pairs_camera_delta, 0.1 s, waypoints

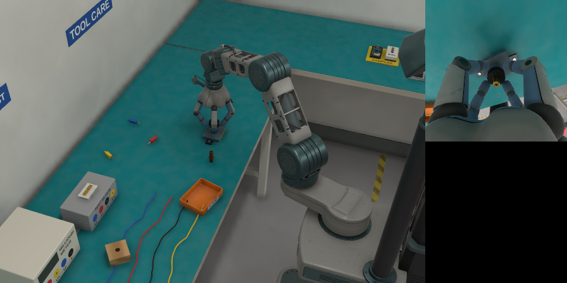R 5 -72 1941, 0 75 66, 100 0 1, 47, tips 0 -33 158, 33 0 158, 0 33 157, -33 0 157. Camera 1275, 0 -76 -65

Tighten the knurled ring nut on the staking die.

position x=+1 y=+0 z=+0 rotation rx=-0.1 ry=-30.7 rz=-26.0 grip=+1 thumb thumb_x=+0 thumb_y=-1 thumb_z=-1 index index_x=+0 index_y=+0 index_z=+0 middle middle_x=+0 middle_y=+0 middle_z=-1 ring ring_x=+0 ring_y=+0 ring_z=+0
